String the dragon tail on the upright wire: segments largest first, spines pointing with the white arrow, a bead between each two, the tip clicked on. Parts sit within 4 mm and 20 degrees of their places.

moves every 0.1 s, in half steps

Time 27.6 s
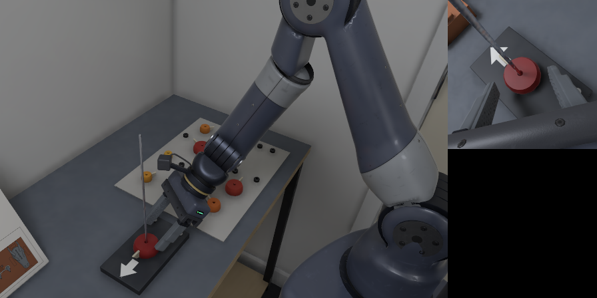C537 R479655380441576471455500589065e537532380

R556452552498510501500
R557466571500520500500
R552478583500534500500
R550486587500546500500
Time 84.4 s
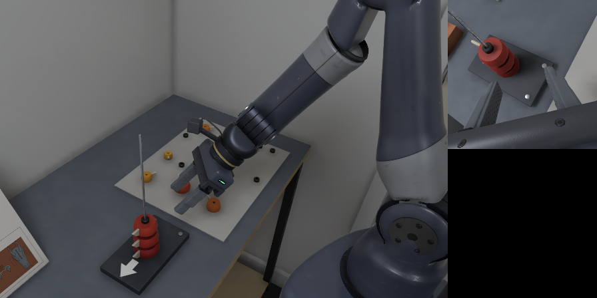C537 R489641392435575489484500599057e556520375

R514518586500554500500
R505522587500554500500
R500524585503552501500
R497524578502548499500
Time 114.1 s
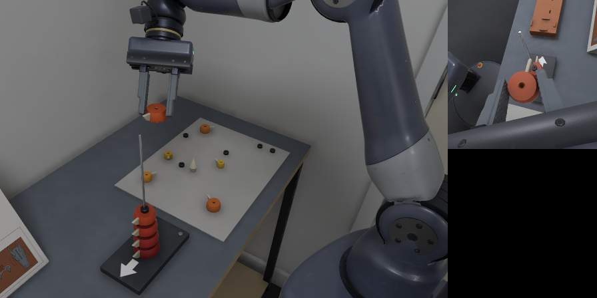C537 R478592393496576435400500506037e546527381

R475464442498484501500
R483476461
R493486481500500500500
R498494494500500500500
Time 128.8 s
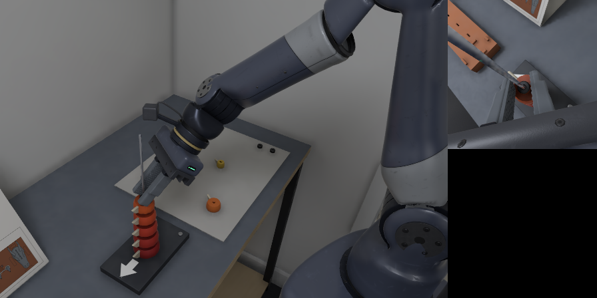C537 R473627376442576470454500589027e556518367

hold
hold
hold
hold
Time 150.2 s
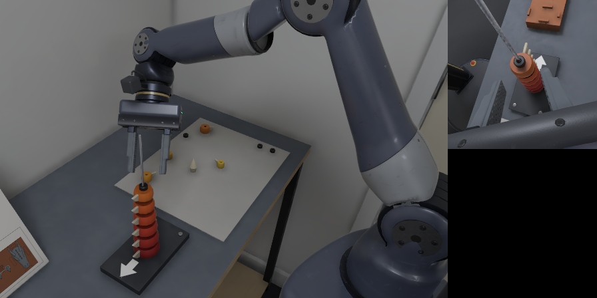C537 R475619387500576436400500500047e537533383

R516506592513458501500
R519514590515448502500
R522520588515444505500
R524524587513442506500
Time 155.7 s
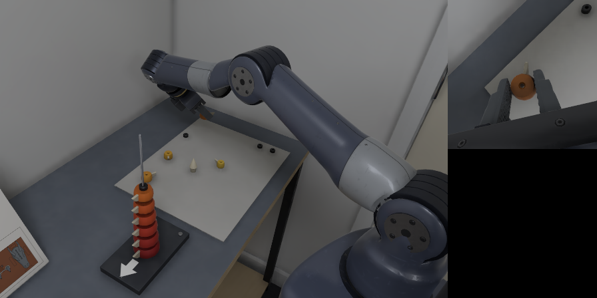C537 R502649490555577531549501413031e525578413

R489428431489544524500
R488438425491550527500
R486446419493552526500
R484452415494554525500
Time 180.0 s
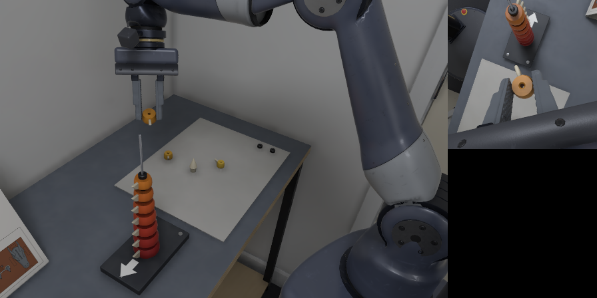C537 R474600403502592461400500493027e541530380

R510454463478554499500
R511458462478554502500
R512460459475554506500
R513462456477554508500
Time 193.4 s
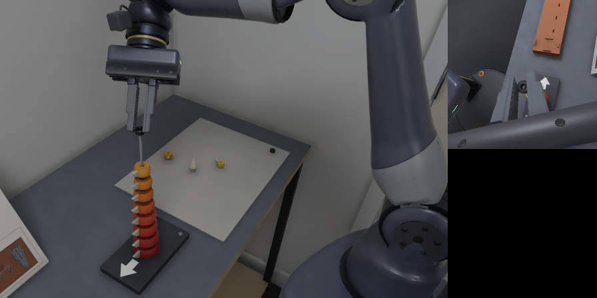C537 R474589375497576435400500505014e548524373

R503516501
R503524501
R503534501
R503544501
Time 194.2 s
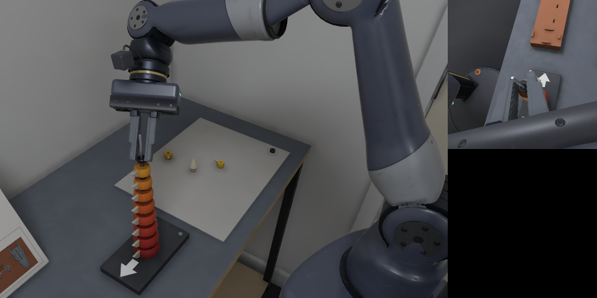C537 R474605375497575434400500505014e544526375

R502510499
hold
hold
hold
hold
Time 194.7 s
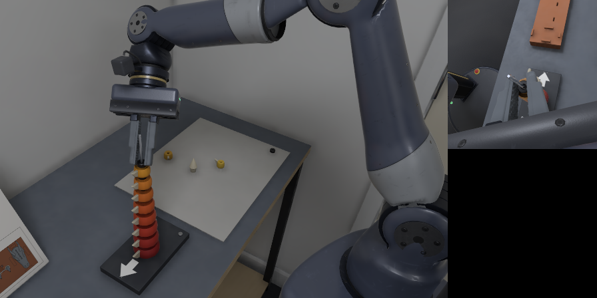C537 R474606375497576435400500505014e543527375

R503498501500500500527
hold
hold
hold
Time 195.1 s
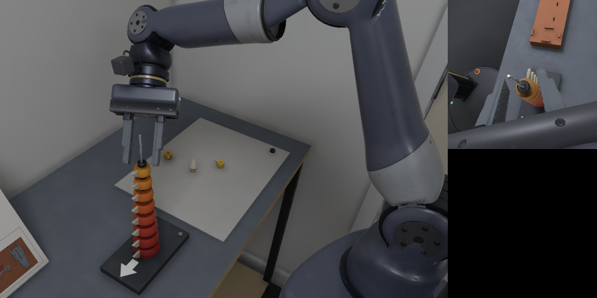C537 R474606375497576435400500505041e543527375

hold
hold
R504494510
R504490528
R506492551501492502500
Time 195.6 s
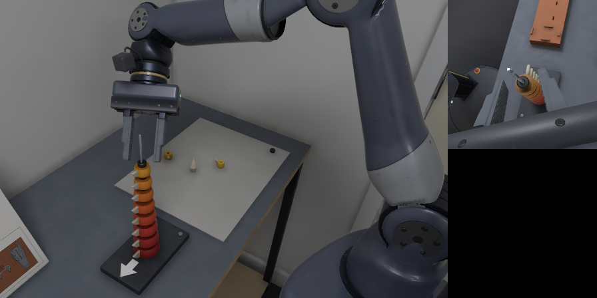C537 R474605378497576435400500505041e543527376

R507502567504478502500
R506512570507464500500
R506518555510452501500
R507522545511444502500
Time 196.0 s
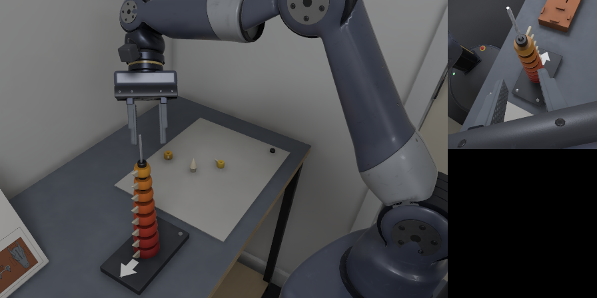C537 R475607392512579440402500480041e536534383

R507524541511444502500
R506526539509444504500
R506526539509444506500
R507526538507444507500
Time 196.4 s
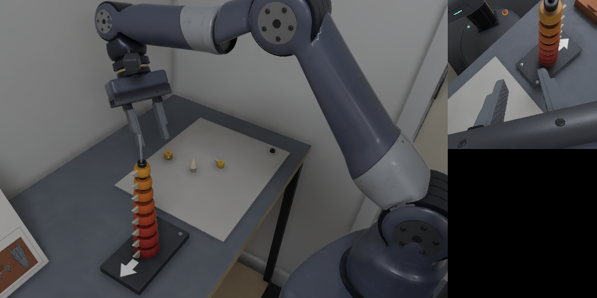C537 R476613401532584456420500441041e528542385

R507526538506442506500
R506528539505442504500
R506528539503444505500
R507528541503444505500
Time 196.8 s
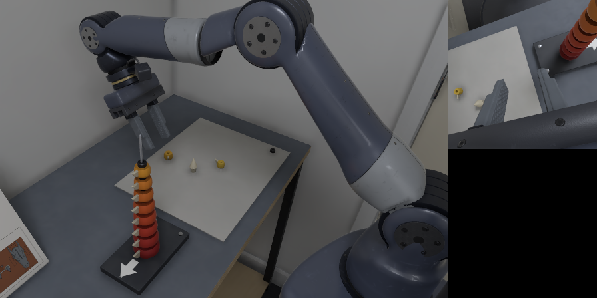C537 R477620409544586476453499412041e523547384

R505528542502444503500
R505530542502442503500
R504528540501442502500
R504526540500442500500
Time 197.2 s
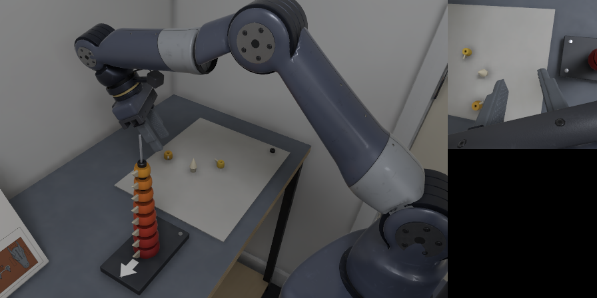C537 R478626419549587497494500400041e521548383

R502528541500442500500
R502528541502444499500
R502528541502442496500
R501526539502442496500
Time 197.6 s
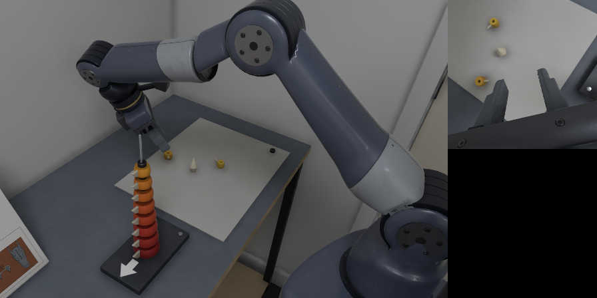C537 R478633428547586519537500407041e521549382

R500526540502442496500
R500526540504444495500
R501526539506444494500
R501526539508442495500
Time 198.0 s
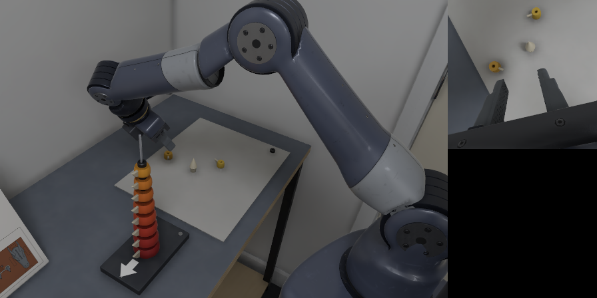C537 R478640437538584539573499432041e522547381

R499526539510444496500
R499526539510446496500
R500526538510444496500
R501528542511444498500
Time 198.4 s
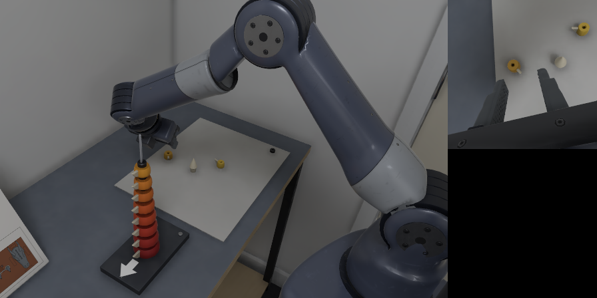C537 R477646445520579558595500469041e524545382

R500532549512450500500
R500534549509464499500
R502530544504482500500
R503518531501494502500
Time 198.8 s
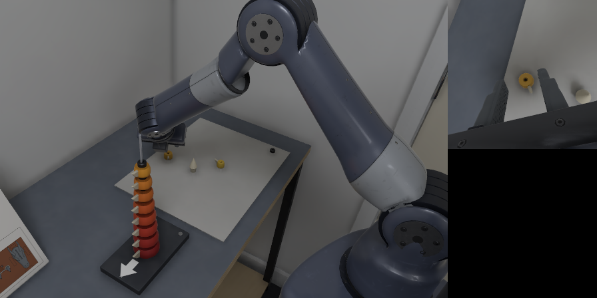C537 R477653456503575566600499495041e525547387

hold
R502498503
hold
hold
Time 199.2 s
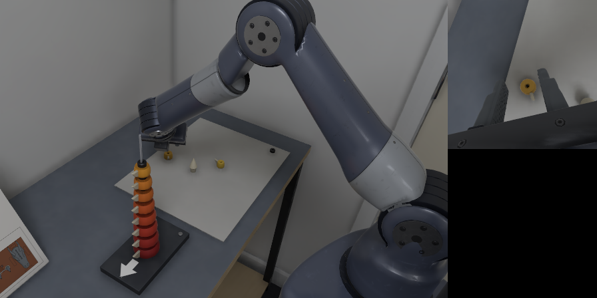C537 R477654457503575566600500496041e525547388

R502512503
R503526508
R504538510
R503542508
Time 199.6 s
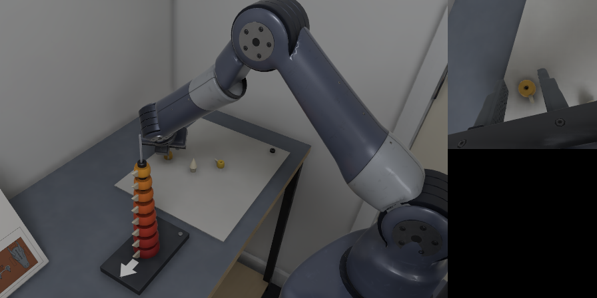C537 R477659459503576565600500496041e523551390

R500536504
R501526502
R502514499
hold
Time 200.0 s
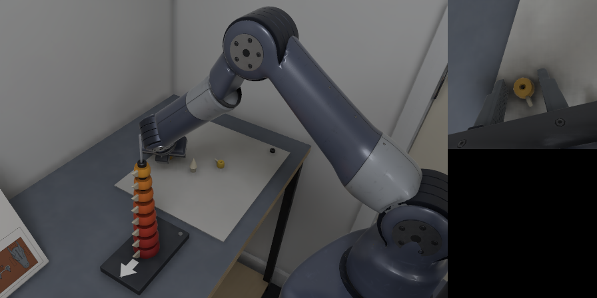C537 R477666460503575566600500496041e521555392

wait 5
R502496499
hold
R502498499
hold
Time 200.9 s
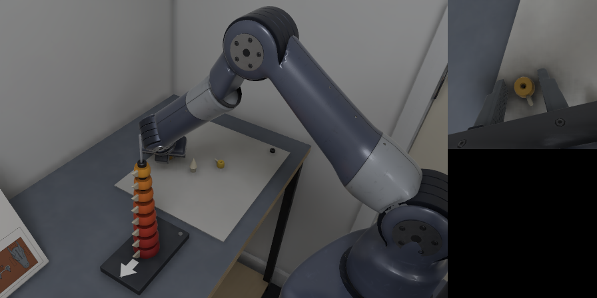C537 R477665459503576565600500496041e521555392

R502498499500500500460
hold
hold
hold
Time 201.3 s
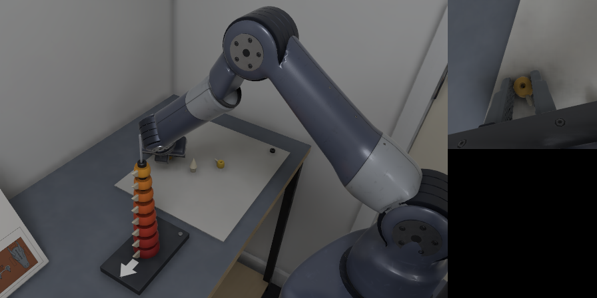C537 R477665459503576565600500496024e521555392

hold
hold
R503494501
R503478501
R503454498
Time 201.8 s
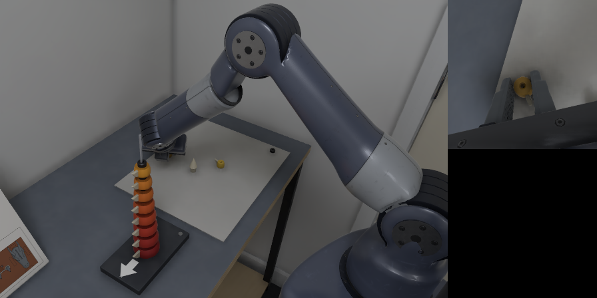C537 R477662459503576566600500496024e521554391

R503428493
R502408485500502500500
R501402468500508500500
R503402453500512500500
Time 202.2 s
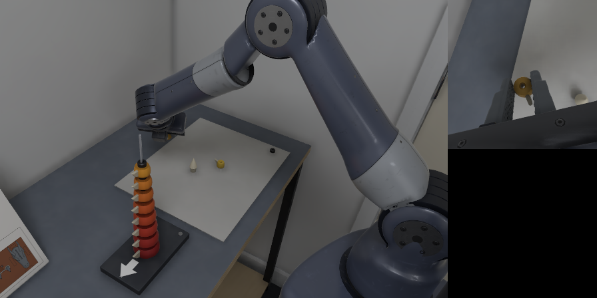C537 R477643454505575566600500492024e528543385

R502406440500516500500
R502412432500518500500
R502418428500516500500
R501420423500516500500
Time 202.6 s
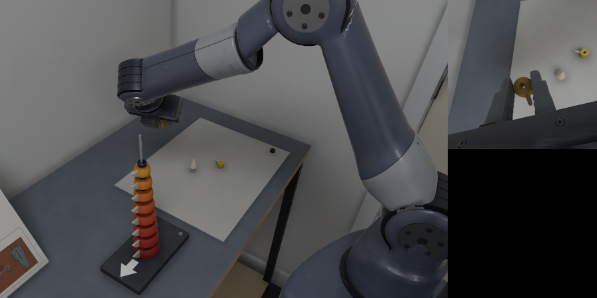C537 R476624439512575565598501481024e533533375

R502420421500518500500
R500420422500518500500
R501422423499518498500
R501422423499518498500
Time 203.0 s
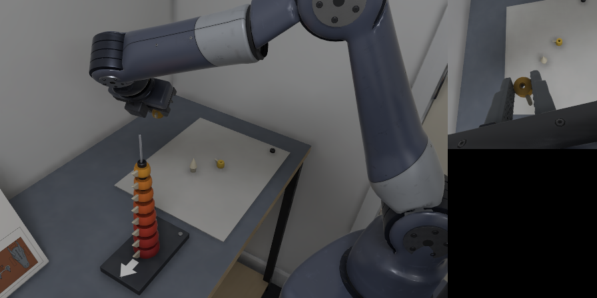C537 R476607422521575562595500469024e538527365

R502422421500518500500
R501426419500518500500
R499430416500518500500
R498436414500516500500
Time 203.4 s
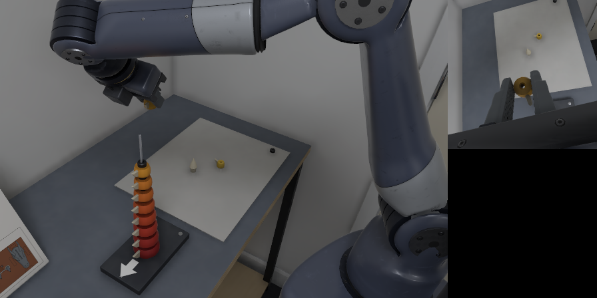C537 R475591404528576559590500457024e540525358

R496448408500516500500
R493460403500518500500
R490480398500516500500
R488500406500510500500
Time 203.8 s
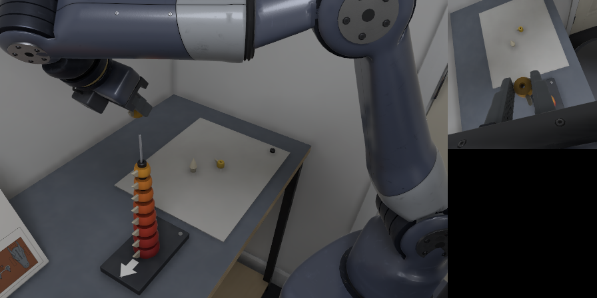C537 R473584382534576556585500447024e537526351

R490512428500506500500
R493516452
R497510476
R500502493
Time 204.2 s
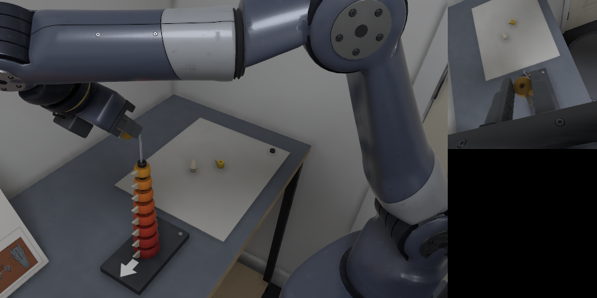C537 R471587373535576555584500446024e534529347

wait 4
R501500502
hold
hold
hold
R511500510
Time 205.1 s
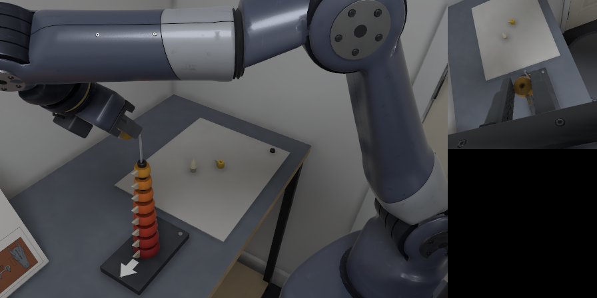C537 R471587373535576555584500446024e534529347

R519502519
R521502522
R519502519
R513504513
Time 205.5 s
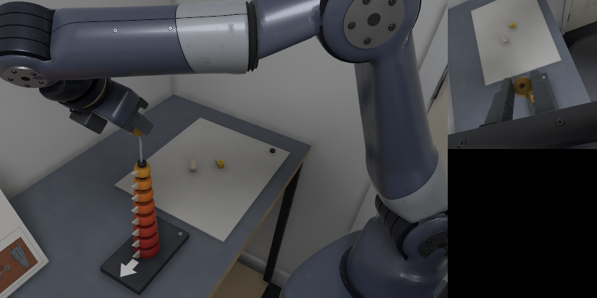C537 R475588378535576555584500446024e537526348

R509506506
R504508502
R503512501
R502520499
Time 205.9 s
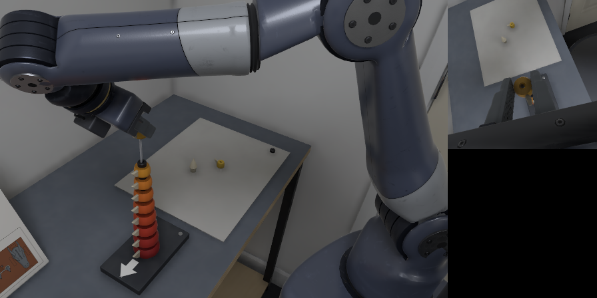C537 R475590378535576555584500446024e538526349

R502530499
R503542501500504500500
R503552501500506500500
R501546502500504500500
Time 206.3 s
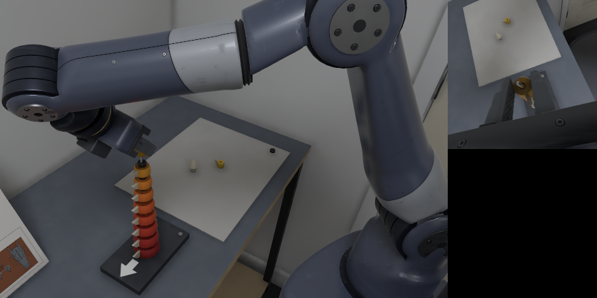C537 R475600378537575554582500443024e535528349

R501532502
R503516501
hold
hold
hold
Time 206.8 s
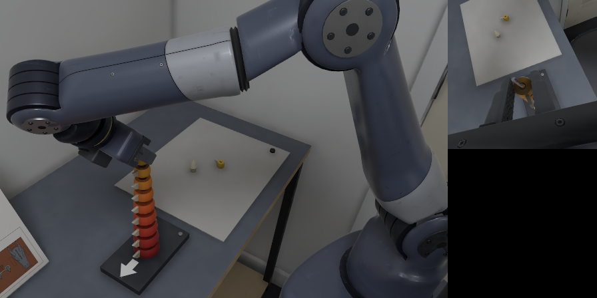C537 R475604378537576554582500443024e533529349

hold
R503498501500500500515
hold
hold
hold
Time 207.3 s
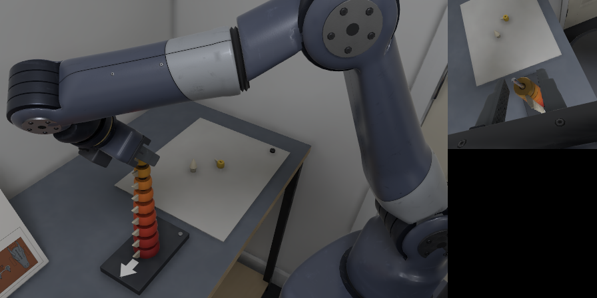C537 R475603378537575554582500443039e533529349

R502488499
R502466499
R503440501
R503416501
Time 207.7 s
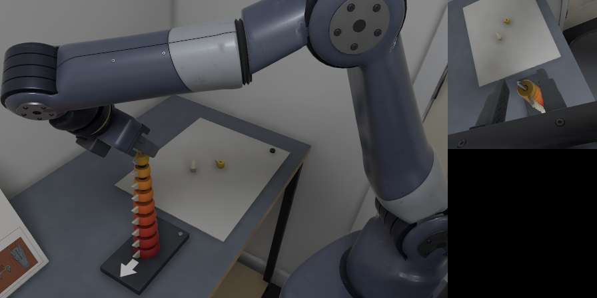C537 R475597378537576554582500443039e535528349

R515410516500502500500
R536426541
R553454566500508500500
R565486580500516500500
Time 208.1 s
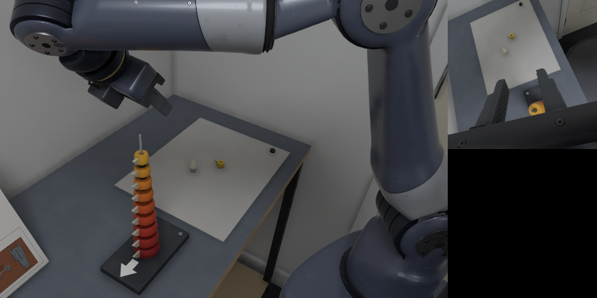C537 R482581386538576553581500441039e543523352

R568512585500524500500
R567526583502532499500
R565538580502536499500
R563546576500536500500
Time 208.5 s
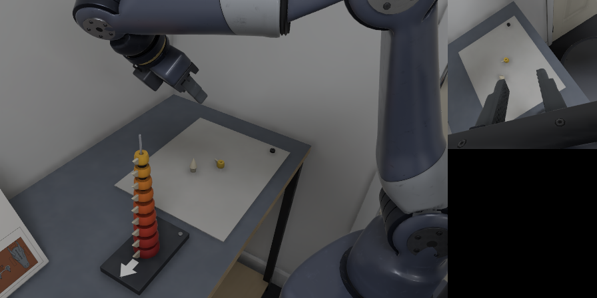C537 R496586404550575543565500424039e548521360

R563552574500536500500
R560556573500536500500
R558558570500534500500
R558562570500536500500
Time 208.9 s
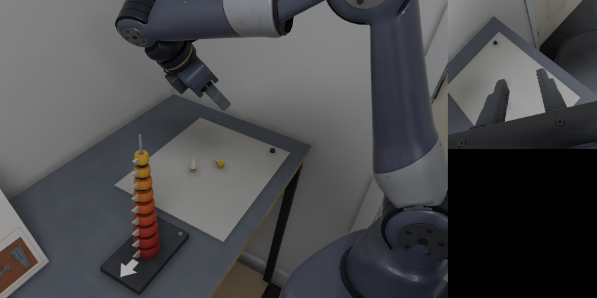C537 R510599420560575527542500409039e546523370

R556560566501536502500
R557560568500534500500
R557560568500534500500
R555562569500536500500
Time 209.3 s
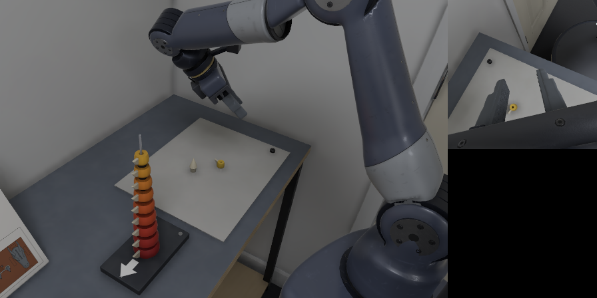C537 R522613435565576510516499401039e544529383

R555562569503536501500
R555562569503534501500
R554560567500534500500
R553558566500534500500
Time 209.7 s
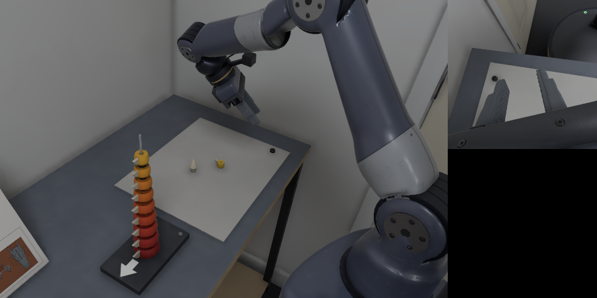C537 R534626450565575492489500401039e544539399

R556560566500534500500
R553560566501534502500
R553564566501530502500
R549564559502520499500
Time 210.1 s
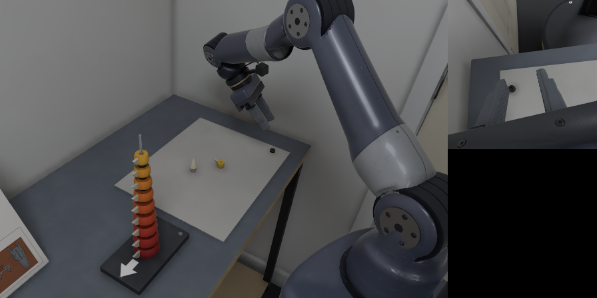C537 R546640465561576476464499407039e547552416

R539560546502512499500
R523550528
R510534512
R504514502
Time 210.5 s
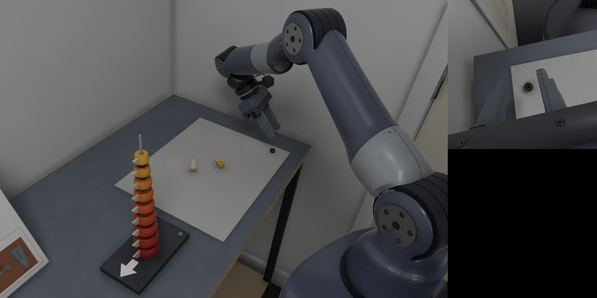C537 R552652472560575473459500409039e549562423

hold
hold
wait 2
R501498497
hold
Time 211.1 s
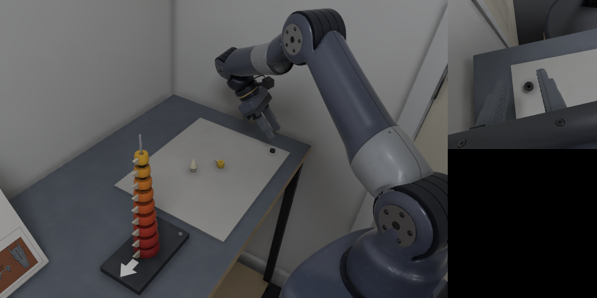C537 R552652472560575473459500409039e549562423

hold
hold
R505514497500502500494
R511532495
R513546494
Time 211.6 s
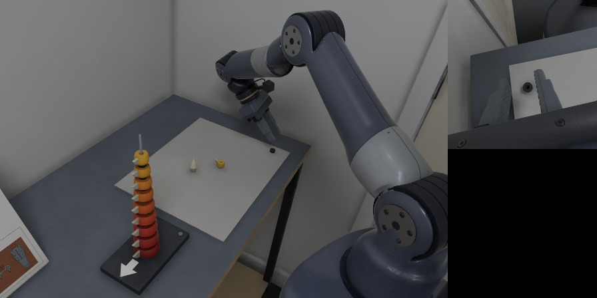C537 R553655471560575473458500409033e549563424

R511554495
R508548497
R504534500
R500516500
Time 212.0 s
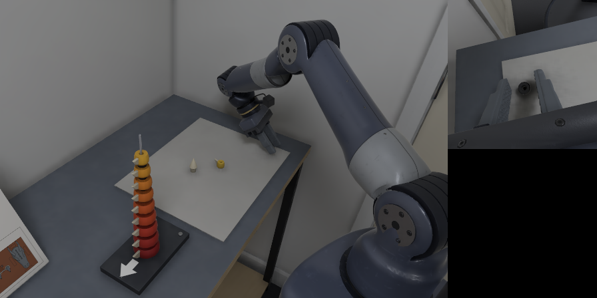C537 R554665471560575473458500409033e548569426

hold
hold
hold
R502498499500498500468
hold
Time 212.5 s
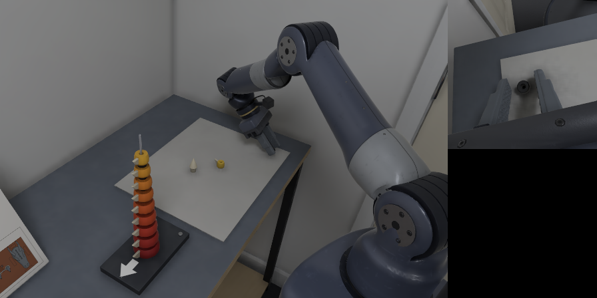C537 R554666471560575473459500409031e548569426

hold
hold
hold
hold
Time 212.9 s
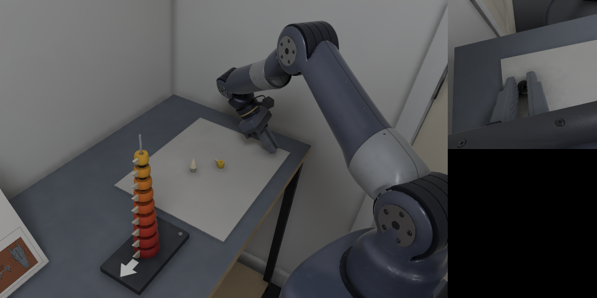C537 R554666471560575473459500409014e548569426

R502488499
R502468499
R498444494500502500500
R493422488500504500500
